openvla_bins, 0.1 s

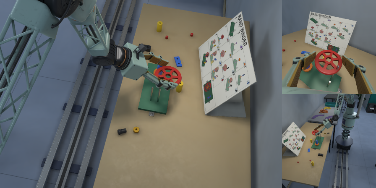R 116 -86 1518, 75 21 62, 25 78 -57, 118. Base. Camera 1331, 7 -59 -80

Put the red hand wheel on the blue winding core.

125 115 139 129 120 118 156 128 128 128
